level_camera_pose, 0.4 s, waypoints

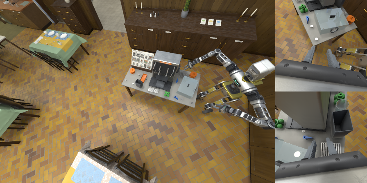R 632 1347 978, -60 80 3, 6 1 100, 34. L 831 1235 296, -33 76 55, 85 0 52, 40. Base. Camera 1571, -11 91 40, 99 12 0
R658837494440580503506501600034 L708809324467576555585500552040 B500500500

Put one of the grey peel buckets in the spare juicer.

R645843530444582513522500598034
